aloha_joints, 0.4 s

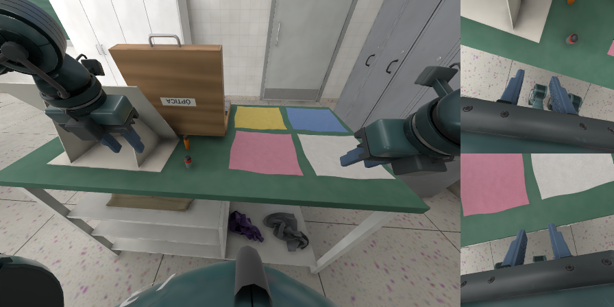R joints 149 64 -119 141 -85 79 -108, 363 -225 974, 52 0 -85, 1 -100 1, 36. L joints 145 66 -117 129 -74 89 -116, 363 266 972, 29 4 -96, 10 -100 -1, 42. Torso joints 245. Base. Head 6 40. Camera 114 9 1182, 76 7 -64, 10 -100 0
[2.525, 1.155, -2.041, 2.257, -1.300, 1.559, -2.018, 0.38, 2.606, 1.124, -2.076, 2.454, -1.483, 1.375, -1.888, 0.33, 0.245, 0.000, 0.000, 0.000, 0.098, 0.700]

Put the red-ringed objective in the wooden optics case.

[2.439, 0.848, -2.071, 2.145, -1.293, 1.419, -1.715, 0.38, 2.607, 1.124, -2.075, 2.454, -1.482, 1.375, -1.889, 0.33, 0.245, 0.000, 0.000, 0.000, 0.099, 0.700]
